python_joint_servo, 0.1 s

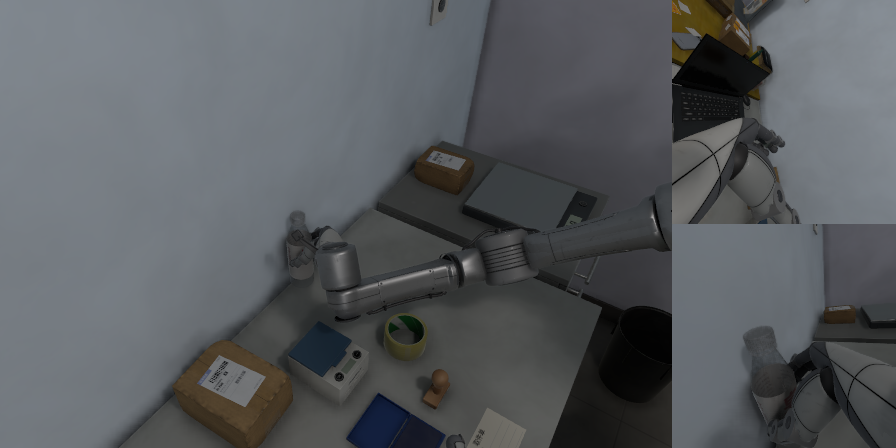R joints 33 34 -18 65 -15 -94 151, 700 -611 98, 55 -44 -71, -63 -78 0, 51, tips 13 17 134, 25 84 135, 6 83 135, -11 78 131. L joints 39 30 -11 109 -129 57 -70, 665 25 404, 25 -97 2, -89 -22 40, 104, tips 9 10 133, 25 -112 135, 7 -113 135, -11 -113 131. Torso joints 689. Camera 752 195 877, -12 -75 -65, -99 16 -1
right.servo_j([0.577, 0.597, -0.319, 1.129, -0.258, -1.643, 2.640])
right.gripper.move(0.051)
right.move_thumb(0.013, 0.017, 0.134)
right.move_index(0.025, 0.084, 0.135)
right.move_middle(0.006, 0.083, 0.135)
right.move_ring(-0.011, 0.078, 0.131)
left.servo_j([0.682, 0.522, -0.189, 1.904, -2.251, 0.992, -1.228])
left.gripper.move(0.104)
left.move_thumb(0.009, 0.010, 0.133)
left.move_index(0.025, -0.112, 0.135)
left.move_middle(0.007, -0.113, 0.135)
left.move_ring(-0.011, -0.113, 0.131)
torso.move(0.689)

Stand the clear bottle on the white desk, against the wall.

right.servo_j([0.591, 0.598, -0.320, 1.100, -0.254, -1.625, 2.640])
right.gripper.move(0.036)
right.move_thumb(0.013, 0.025, 0.133)
right.move_index(0.025, 0.080, 0.134)
right.move_middle(0.006, 0.079, 0.135)
